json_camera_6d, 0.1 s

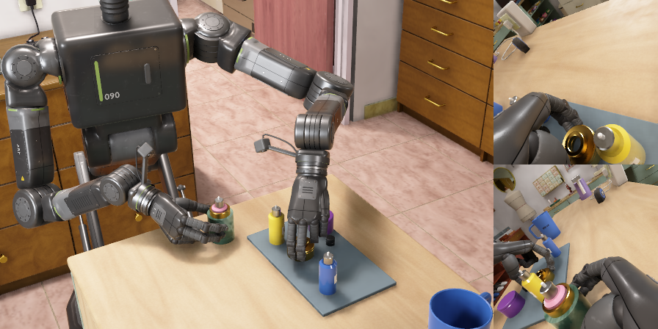R -58 118 1397, 94 19 28, 15 49 -86, 48, tips 15 12 125, 24 76 125, 6 75 125, -10 43 56, -22 42 51. L 104 156 1336, 4 86 50, 20 -50 84, 48, tips 15 -14 125, 24 -77 125, 7 -77 125, -10 -40 63, -21 -39 57. Camera 841, -4 -86 -50
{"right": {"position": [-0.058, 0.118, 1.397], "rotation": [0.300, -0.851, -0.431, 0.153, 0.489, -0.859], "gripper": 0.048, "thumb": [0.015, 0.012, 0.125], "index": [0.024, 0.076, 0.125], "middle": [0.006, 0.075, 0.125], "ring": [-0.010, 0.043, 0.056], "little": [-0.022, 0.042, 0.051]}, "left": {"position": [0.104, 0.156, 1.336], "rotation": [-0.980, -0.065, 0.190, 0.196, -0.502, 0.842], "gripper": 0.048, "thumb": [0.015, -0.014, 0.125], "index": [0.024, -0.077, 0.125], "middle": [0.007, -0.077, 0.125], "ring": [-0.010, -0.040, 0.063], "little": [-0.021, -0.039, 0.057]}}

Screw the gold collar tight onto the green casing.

{"right": {"position": [-0.058, 0.118, 1.397], "rotation": [0.299, -0.851, -0.432, 0.153, 0.489, -0.859], "gripper": 0.034, "thumb": [0.018, 0.025, 0.124], "index": [0.023, 0.070, 0.124], "middle": [0.006, 0.070, 0.124], "ring": [-0.010, 0.043, 0.056], "little": [-0.021, 0.041, 0.051]}, "left": {"position": [0.104, 0.146, 1.329], "rotation": [-0.991, -0.031, 0.130, 0.128, -0.505, 0.853], "gripper": 0.033, "thumb": [0.016, -0.025, 0.124], "index": [0.023, -0.070, 0.124], "middle": [0.007, -0.070, 0.123], "ring": [-0.010, -0.040, 0.060], "little": [-0.020, -0.040, 0.054]}}
